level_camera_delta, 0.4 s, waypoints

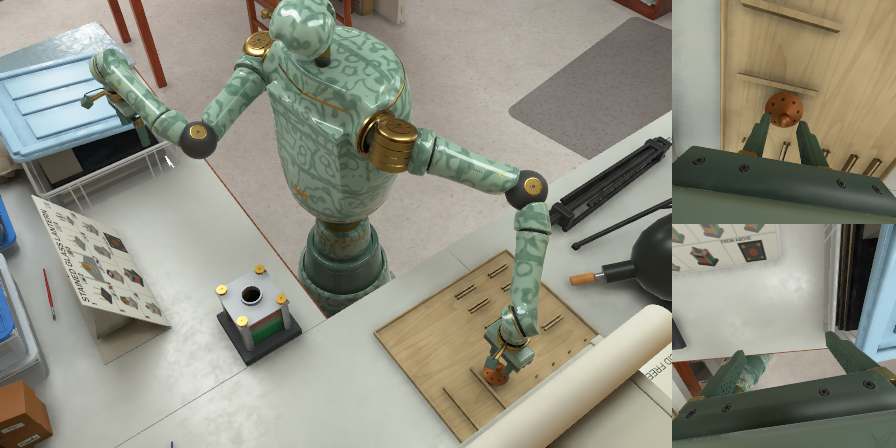R -584 1021 1187, 0 100 0, -66 0 75, 110. L 371 1286 609, 0 100 0, -55 0 83, 37. Base. Camera 2142, -2 77 64, 100 2 0

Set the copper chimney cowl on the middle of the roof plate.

R500500500 L500518499500500500500
